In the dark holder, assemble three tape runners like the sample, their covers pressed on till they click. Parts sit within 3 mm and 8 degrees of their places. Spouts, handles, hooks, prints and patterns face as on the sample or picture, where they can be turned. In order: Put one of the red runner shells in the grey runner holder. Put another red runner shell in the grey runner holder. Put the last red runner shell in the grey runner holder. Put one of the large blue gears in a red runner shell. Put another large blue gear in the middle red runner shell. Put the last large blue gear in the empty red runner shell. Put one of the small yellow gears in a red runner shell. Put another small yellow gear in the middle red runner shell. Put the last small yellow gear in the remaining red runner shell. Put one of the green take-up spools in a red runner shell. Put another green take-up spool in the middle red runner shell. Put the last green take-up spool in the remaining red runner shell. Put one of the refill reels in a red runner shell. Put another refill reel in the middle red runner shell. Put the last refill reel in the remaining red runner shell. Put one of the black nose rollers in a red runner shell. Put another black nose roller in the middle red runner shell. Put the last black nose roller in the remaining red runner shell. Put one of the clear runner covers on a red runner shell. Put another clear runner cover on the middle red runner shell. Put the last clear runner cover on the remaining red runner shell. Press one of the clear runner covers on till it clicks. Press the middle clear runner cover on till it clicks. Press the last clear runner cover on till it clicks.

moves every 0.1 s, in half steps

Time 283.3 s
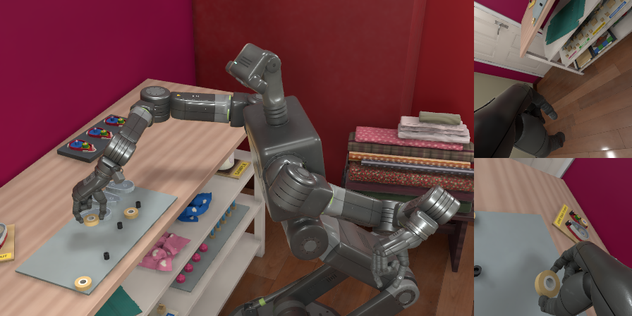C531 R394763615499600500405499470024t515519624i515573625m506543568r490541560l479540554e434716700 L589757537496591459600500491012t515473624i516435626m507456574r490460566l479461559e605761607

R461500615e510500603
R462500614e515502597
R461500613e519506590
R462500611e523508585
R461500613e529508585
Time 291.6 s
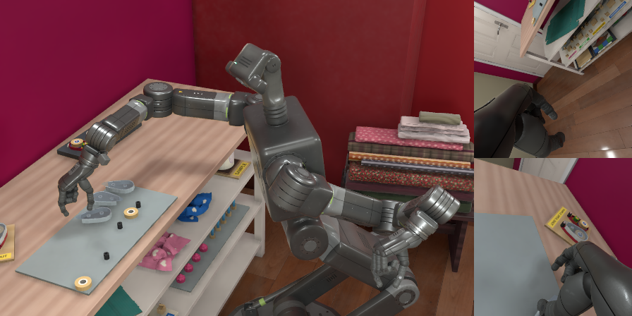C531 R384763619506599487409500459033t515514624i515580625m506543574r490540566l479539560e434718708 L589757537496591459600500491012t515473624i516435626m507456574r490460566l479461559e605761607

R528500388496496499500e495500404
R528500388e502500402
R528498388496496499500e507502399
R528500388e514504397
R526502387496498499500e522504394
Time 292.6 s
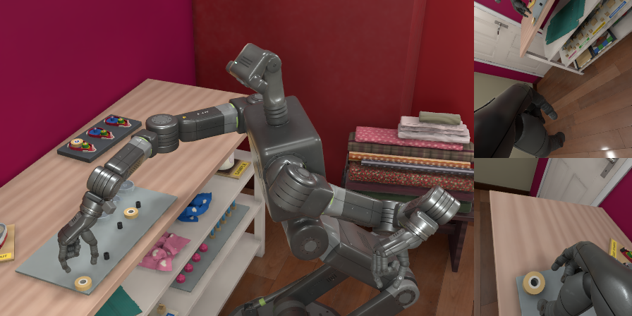C531 R398767564510598483411501454033t515514624i515580625m506543574r490540566l479539560e444722658 L589757537496591459600500491012t515473624i516435626m507456574r490460566l479461559e605761607

R503514476
R498506493
R499502499
hold
hold
hold
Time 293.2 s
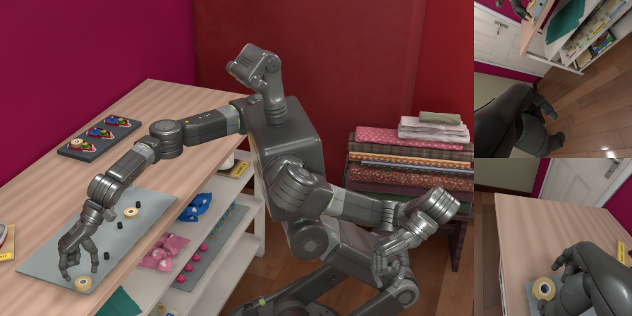C531 R399769560510598482411500454033t515514624i515580625m506543574r490540566l479539560e446723654 L589757537496591459600500491012t515473624i516435626m507456574r490460566l479461559e605761607

hold
hold
R497498506
hold
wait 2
R497506503
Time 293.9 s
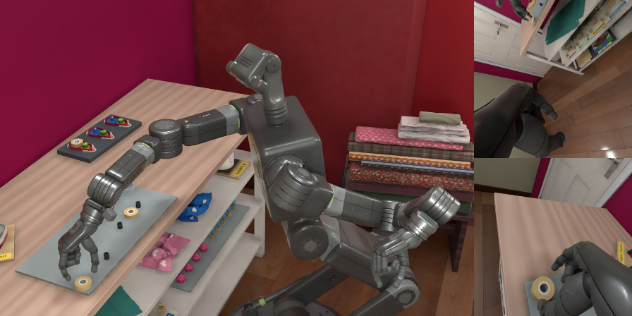C531 R399769561510598482411500454033t515514624i515580625m506543574r490540566l479539560e446723655 L589757537496591459600500491012t515473624i516435626m507456574r490460566l479461559e605761607

R500514503
R499522504500498500500
R497524503
R499524501
R500520500
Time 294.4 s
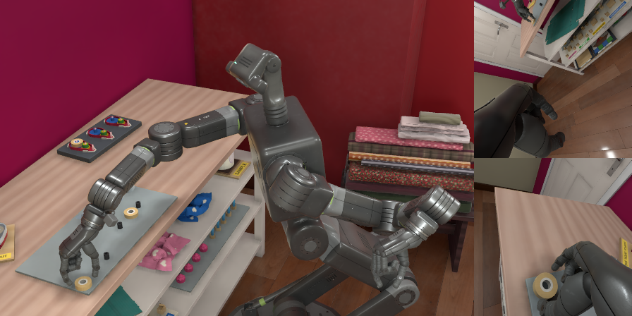C531 R399774561510598482411500454033t515514624i515580625m506543574r490540566l479539560e446726655 L589757537496591459600500491012t515473624i516435626m507456574r490460566l479461559e605761607

R499516501
R499510501
hold
R499500501
Rt500503500i500497500
Rt500505500i500495500
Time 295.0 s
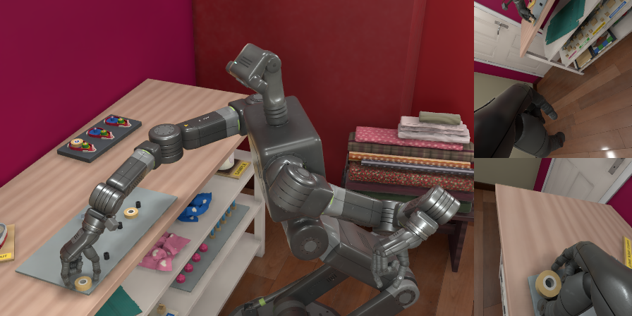C531 R399777561510598482411500453032t515514624i515579625m506543574r490540566l479539560e446727655 L589757537496591459600500491012t515473624i516435626m507456574r490460566l479461559e605761607

Rt500505500i500495500
Rt500504500i500495500
Rt500504500i500495500
Rt500499500i499500500
Rt500504499i500496499m500500499r500501499l500500499
Rt501505499i501495499m500500497r500500497l501500497
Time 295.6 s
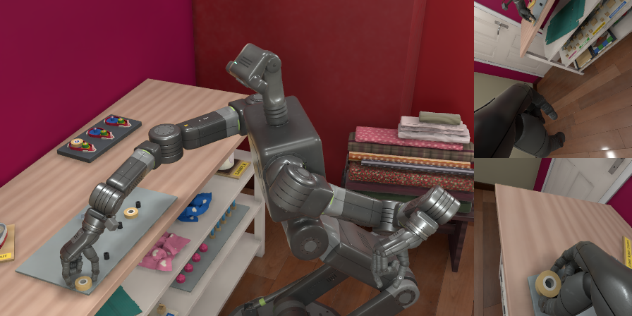C531 R399777561510598482411500454025t515518624i515574625m506543574r490540566l478539559e446727655 L589757537496591459600500491012t515473624i516435626m507456574r490460566l479461559e605761607

R499498501t500506499i501494499
R499490501m500500497r500500497l501501497
R499478501m500500497r500500497
R497464506m500500497l500501498
R498454511m500500497r500501498
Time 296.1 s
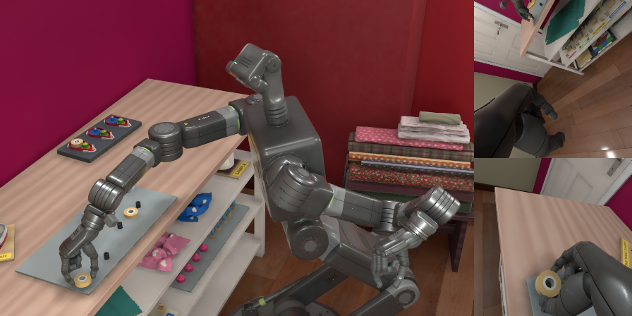C531 R399773561510598482411500454024t515519624i515573625m506543569r490540561l479540555e446726655 L589757537496591459600500491012t515473624i516435626m507456574r490460566l479461559e605761607

R493450532500502500500
R490454553500504500500e469470558
R483468582499506499500t501505500m500501499r499501499l500501499e459474587
R482484602500506497500e459484603
R478494615501506499500e464494612
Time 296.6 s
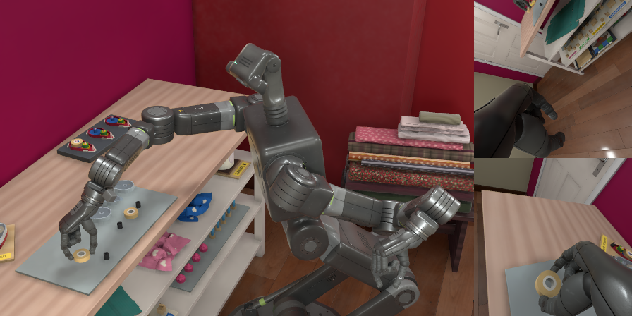C531 R396763576509598481410500457024t515519624i515573625m506544567r490541560l478541554e438719673 L589757537496591459600500491012t515473624i516435626m507456574r490460566l479461559e605761607

R479500616501506499500e472498612
R479500616e481498612
R478500617500504500500e489500611
R479498616500506500500e497502608
R479500616e504502603
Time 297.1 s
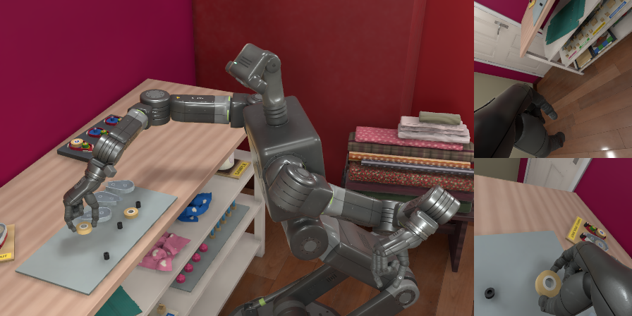C531 R391763606507598481408499461024t515519624i515573625m506544566r490541559l478541554e433719701 L589757537496591459600500491012t515473624i516435626m507456574r490460566l479461559e605761607

R478502617500506497500e510502603
R479500616
R479500616501506499500
R478498615
R478500615500506500500e532502587
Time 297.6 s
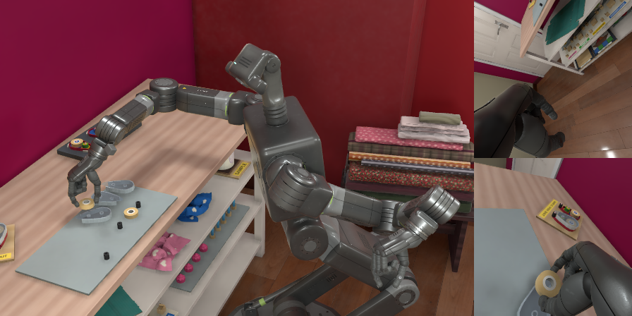C531 R386763635507598481406500466024t515519624i515573625m506544566r490541559l478541554e438721726 L589757537496591459600500491012t515473624i516435626m507456574r490460566l479461559e605761607

R478500615500506500500e536500583
R479500616501506499500e540500579
R479500616501504499500e541504571
R479500616500504500500e543504568
R478500615500506500500
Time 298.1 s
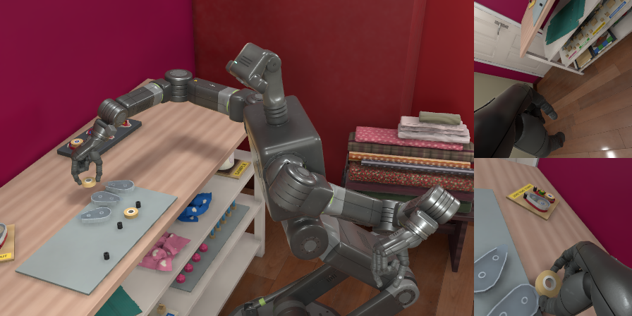C531 R382763665506598480405500470024t515519624i515573625m506544566r490541559l478541554e448721746 L589757537496591459600500491012t515473624i516435626m507456574r490460566l479461559e605761607

R478500615500506500500
R478500615501506499500
R478500615501506499500
R478500615500506500500
R478500615500506500500e537500536
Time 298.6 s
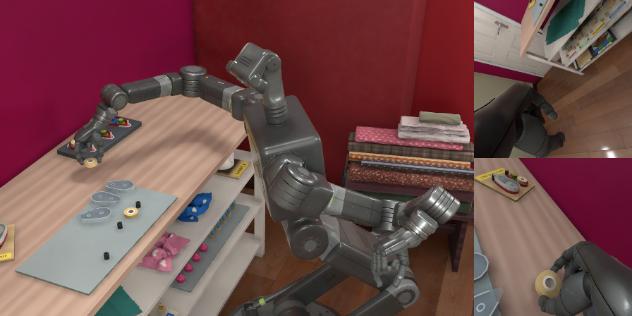C531 R377763695505598480403500475024t515519624i515573625m506544566r490541559l478541554e459723759 L589757537496591459600500491012t515473624i516435626m507456574r490460566l479461559e605761607

R479500613e534498531
R478498615500506500500e527498524
R479498613500506500500
R479500613500506500500
R479500613501506501500
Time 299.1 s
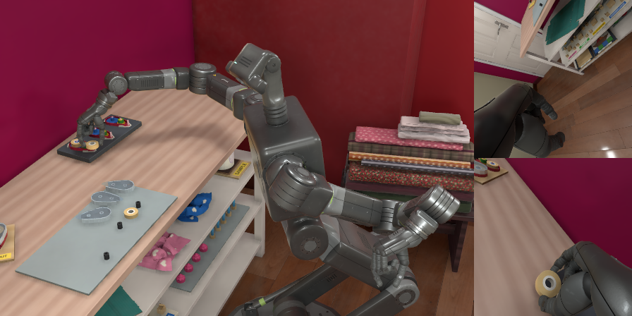C531 R372763724504598479402500480024t515519624i515573625m506544566r490541559l478541554e467724765 L589757537496591459600500491012t515473624i516435626m507456574r490460566l479461559e605761607

R476500613501506501500
R478500612501506499500
R478502612501506499500
R480506606e482496487
R483506594501504501500
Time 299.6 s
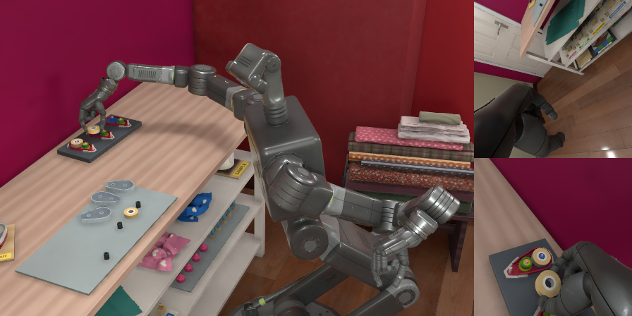C531 R367764753504598479401501484024t515519624i515573625m506544566r490541559l478541554e465724764 L589757537496591459600500491012t515473624i516435626m507456574r490460566l479461559e605761606

R486504573501506501500
R491506546
R493504523
R496502507
hold
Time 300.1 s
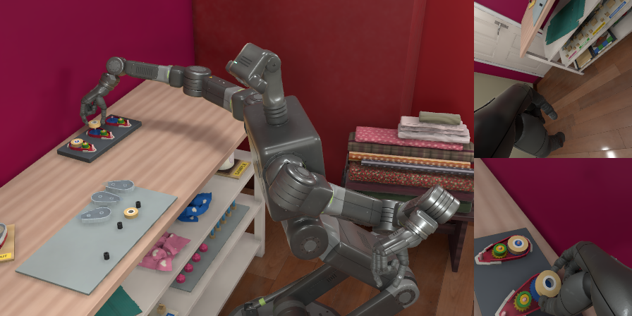C531 R365765765503598480401500487024t515519624i515573625m506544566r490541559l478541554e462724761 L589757537496591459600500491012t515473624i516435626m507456574r490460566l479461559e605761606

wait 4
R498498496
hold
R498498496
hold
hold
R500504497
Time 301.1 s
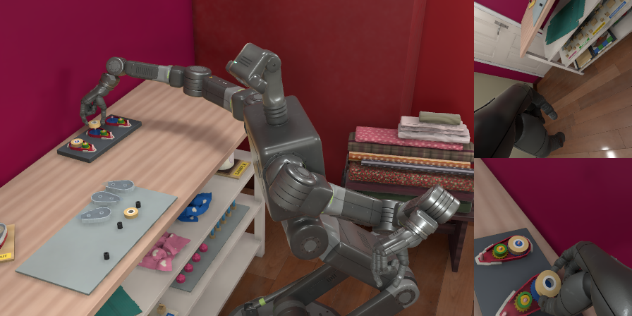C531 R365765764503598480401500487024t515519624i515573625m506544566r490541559l478541554e462724761 L589757537496591459600500491012t515473624i516435626m507456574r490460566l479461559e605761606

R500510497
R499516499
R497516497
R497512497
R498510496
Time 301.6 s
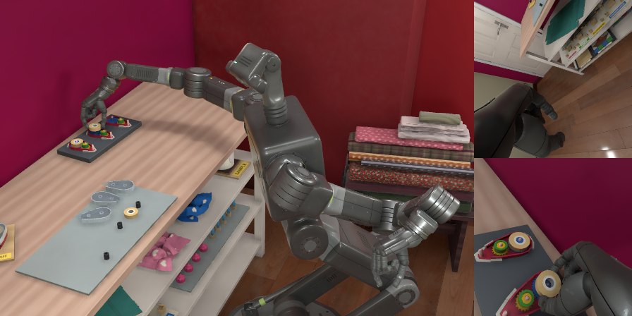C531 R365769764503598480401500487024t515519624i515573625m506544566r490541559l478541554e462726761 L589757537496591459600500491012t515473624i516435626m507456574r490460566l479461559e605761606

R500508497
R500510497
R499508499
hold
R499502499
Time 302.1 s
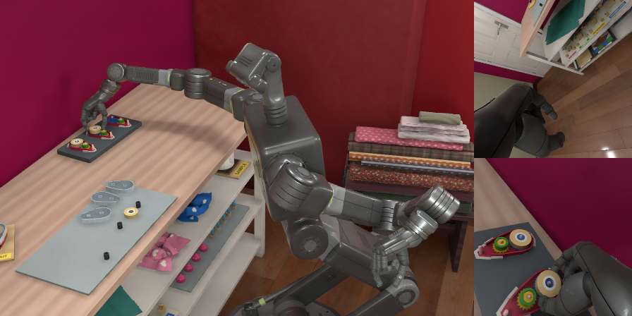C531 R365771764503598480401500487024t515519624i515573625m506544566r490541559l478541554e462727761 L589757537496591459600500491012t515473624i516435626m507456574r490460566l479461559e605761606

hold
hold
Rt500504499i500496500
Rt500501500i500499500
Rt500499500i500501500
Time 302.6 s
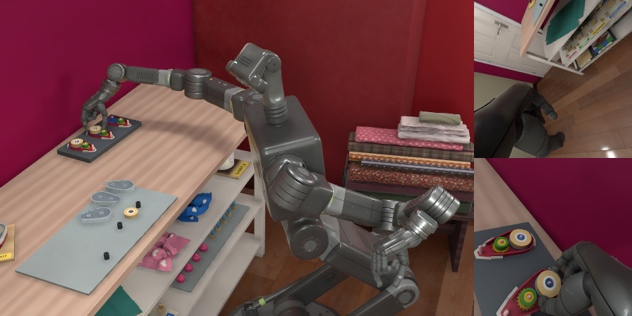C531 R365771764503598480401500487025t515519624i515573625m506544566r490541559l478541554e462727761 L589757537496591459600500491012t515473624i516435626m507456574r490460566l479461559e605761606

Rt500499500
Rt500498500i500502500
Rt500498500i500503500
Rt500497500
hold
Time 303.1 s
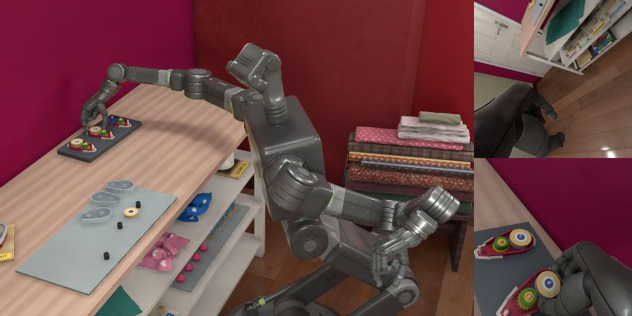C531 R365771764503598480401500487028t515517624i515577625m506544566r490541559l478541554e462727761 L589757537496591459600500491012t515473624i516435626m507456574r490460566l479461559e605761607

R499496499
R499490499
R498480496t499495500i500502500
R500468492t500497500m500500502r500500502l500500501
R503460484t500499500i500502500m500499505r500500503
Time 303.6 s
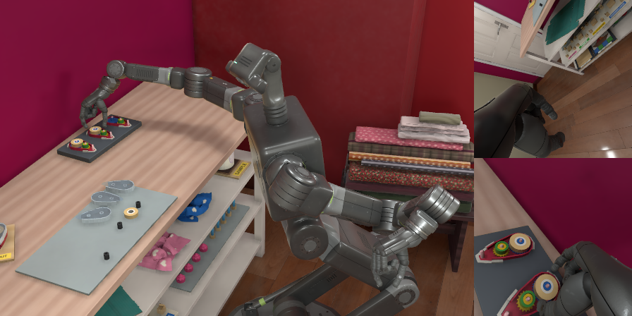C531 R365767764503598480401500487033t515513624i515578625m506544568r490541560l478541554e462726761 L589757537496591459600500491012t515473624i516435626m507456574r490460566l479461559e605761607

R514466467m500500505r500501503l500500502
R522476445503498500500i500501500m500500505r500500502l501498504
R531486420506498500500m500500503r500500502e544490532
R537494402506498500500r500500502l501499503e544490529
R545500390504498501500m500500501r500500502
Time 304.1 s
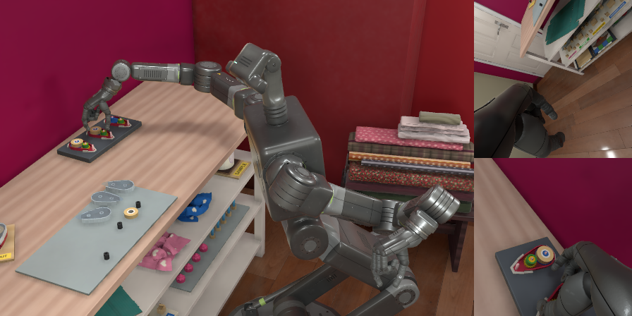C531 R373763746502599483401500486033t515513624i515579625m506544574r490542564l479539559e471723767 L589757537496591459600500491012t515473624i516435626m507456574r490460566l479461559e605761606

R545500387504498501500r500499501l500500501
R545500387504498498500r500499501
R543500389504496498500
R545498387503496500500
R546498388504498501500
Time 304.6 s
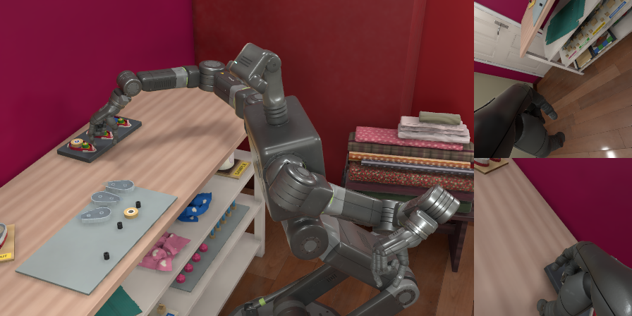C531 R384763718502599487401500484033t515513624i515579625m506544574r490541566l478539559e474723769 L589757537496591459600500491012t515473624i516435626m507456574r490460566l479461559e605761607

R546498388504498501500e479490487
R545500390504498498500
R543500389504498498500
R543500389506498500500
R544500391504498501500
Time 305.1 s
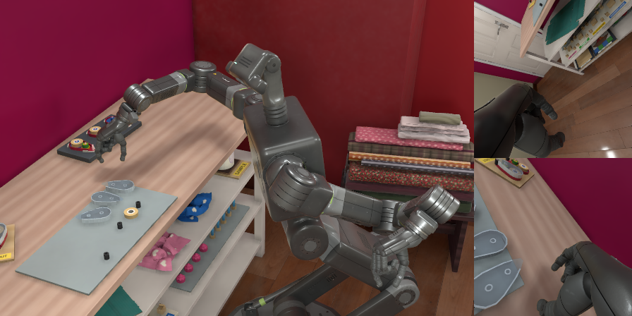C531 R396763691501600492402500482033t515513624i515579625m506544574r490541566l478539559e466722764 L589757537496591459600500491012t515473624i516435626m507456574r490460566l479461559e605761607

R545500390504498501500e448490456
R545500390504498498500e442486445
R543498389506498500500e437488435
R543500389504498501500e436490424
R543504389504498501500e437490417
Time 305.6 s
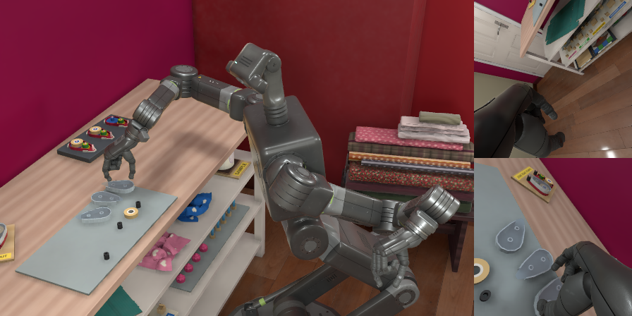C531 R407763663500600496402500480033t515513624i515579625m506544574r490541566l478539559e451719749 L589757537496591459600500491012t515473624i516435626m507456574r490460566l479461559e605761607

R542510393506498500500e441490410
R542518396506498500500e445496402
R536520409504498501500e457502410
R529524429503498500500e469506427
R519520455503498500500
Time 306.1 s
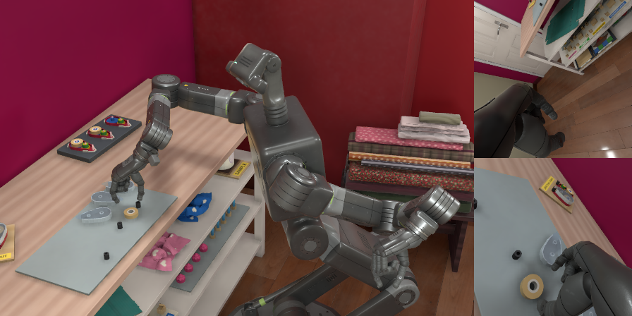C531 R417768640500600500402500479033t515513624i515579625m506544574r490541566l478539559e438719727 L589757537496591459600500491012t515473624i516435626m507456574r490460566l479461559e605761607

R510516477
hold
hold
R497500500
hold
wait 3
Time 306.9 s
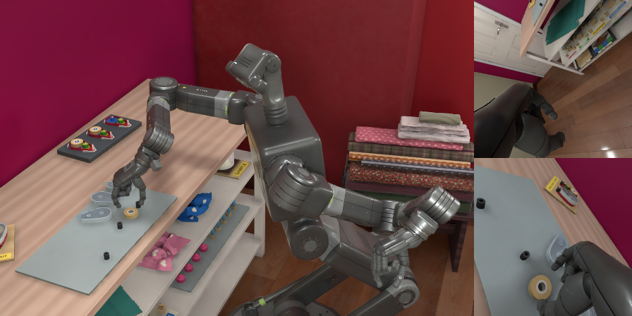C531 R418769638500600500402500478033t515513624i515579625m506544574r490541566l478539559e437719723 L589757537496591459600500491012t515473624i516435626m507456574r490460566l479461559e605761607

R497500503
hold
hold
hold
R499508501
R499516501
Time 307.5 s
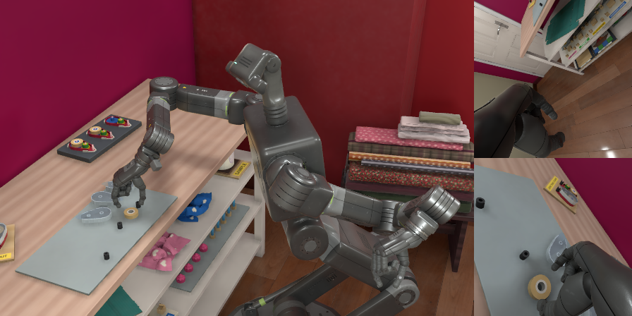C531 R417769639500600500402500478033t515513624i515579625m506544574r490541566l478539559e437720724 L589757537496591459600500491012t515473624i516435626m507456574r490460566l479461559e605761607

R499522501
R497524500
R497524500
R500522500
R500518500
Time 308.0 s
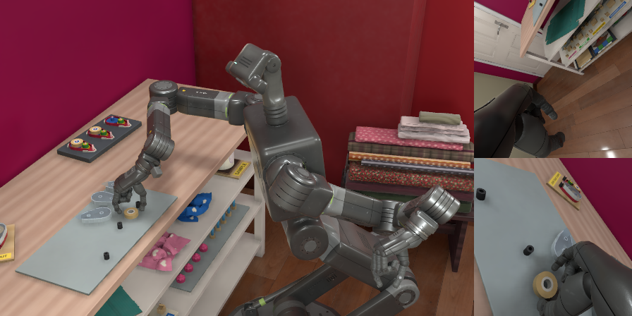C531 R418775639500600500402500478033t515513624i515579625m506544574r490541566l478539559e437723724 L589757537496591459600500491012t515473624i516435626m507456574r490460566l479461559e605761607

R497510500
R497504500
hold
Rt500503500i500497500
Rt500505500i500495500
Rt500505500
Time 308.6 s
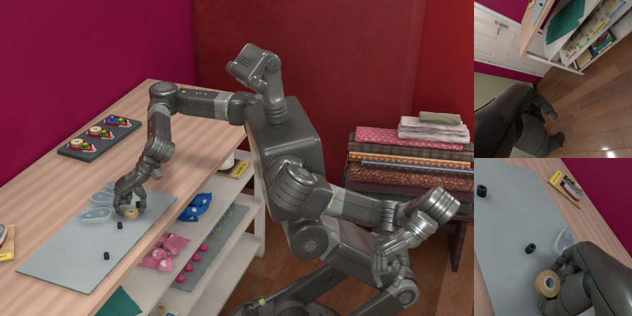C531 R418777639500600500402500478030t515516624i515577625m506544574r490541566l478539559e437724724 L589757537496591459600500491012t515473624i516435626m507456574r490460566l479461559e605761607

Rt500504500i500496500
Rt500504500i500496500
Rt500504500i500496500
Rt500501500i500498500
Rt500505499i501495499m500500498r500500498l501500498
Rm500500497r500500497
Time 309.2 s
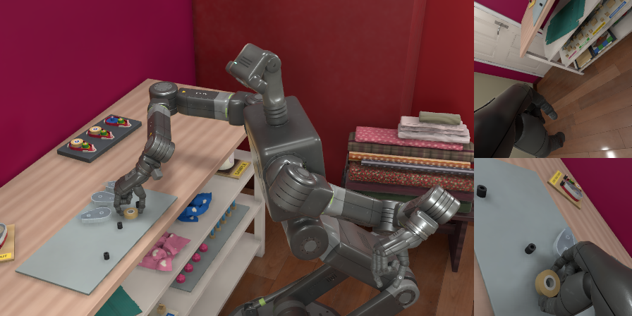C531 R418777639500600500402500478024t515519625i515574625m506544574r490541565l479539559e437724724 L589757537496591459600500491012t515473624i516435626m507456574r490460566l479461559e605761607

R497490500t500506499i500494499m500500497r500500497l501500497
R497480500m500500497r500500497
R497464503m500500497r500500497l500500498
R496454510m500500497l500501498e505470510
R490450529
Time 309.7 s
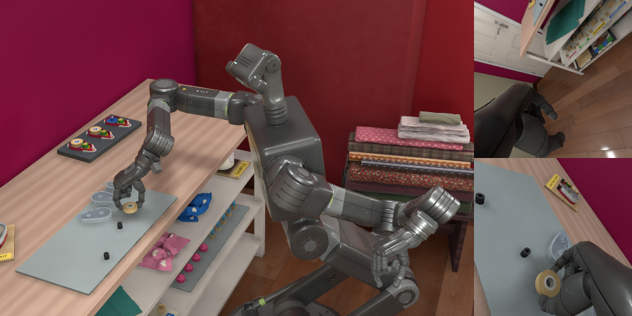C531 R417770640500600500402500478024t515520624i515573625m506544569r490540561l479540555e438720725 L589757537496591459600500491012t515473624i516435626m507456574r490460566l479461559e605761607

R483454549m500500498r500501498l500501499
R476470575
R471484595
R469494607e555502598
R468498611e563504597
